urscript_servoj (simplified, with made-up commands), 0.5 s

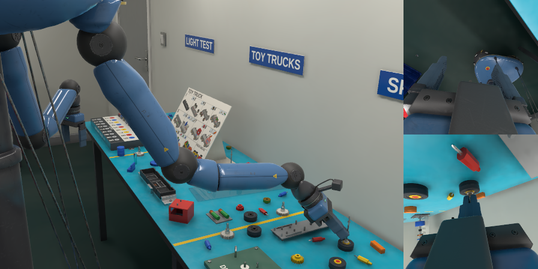R joints 45 23 64 -23 -48 -146, 485 -711 47, 25 -66 -71, 94 35 0, 2. L joints 27 11 104 0 -115 -27, 448 400 105, 0 0 -100, 0 -100 0, 94. Torso joints 671. Base. Camera -587 -959 668, 78 54 -31, 57 -82 1
right: servoj([0.7828, 0.4086, 1.1167, -0.4089, -0.8322, -2.5416])
right: rq_move(249)
left: servoj([0.4647, 0.1986, 1.8124, -0.0001, -2.0098, -0.4647])
left: rq_move(0)
set_torso([0.671])
set_base([0.000, 0.000, 0.0000])

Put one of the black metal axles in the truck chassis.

right: servoj([0.7368, 0.3858, 1.3133, -0.3742, -1.0139, -2.4992])
right: rq_move(255)
left: servoj([0.4647, 0.1994, 1.8104, -0.0001, -2.0090, -0.4647])
set_base([0.000, 0.000, -0.0002])
